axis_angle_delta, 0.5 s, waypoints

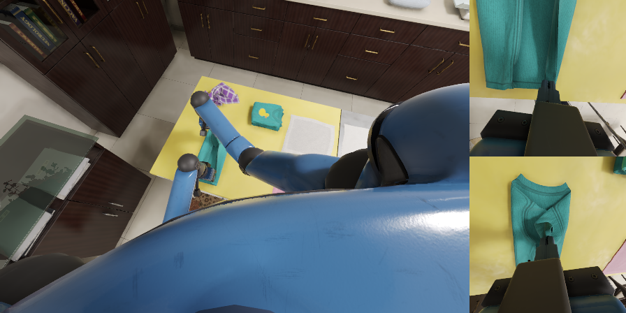R 548 -76 898, -12 -17 -98, -27 -94 20, 3. L 344 11 861, -2 -24 -97, -54 -81 22, 3. Base. Camera 87 -19 1647, 38 -13 -91, -31 -95 0

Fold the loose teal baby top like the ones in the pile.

right position: 1.2 1.9 -3.0; rotation: -0.06 0.33 0.94 10.8; gripper: 0.5
left position: 0.5 0.8 -0.9; rotation: -0.70 0.70 0.15 2.7; gripper: 0.4
base: 0.0 0.0 0.0
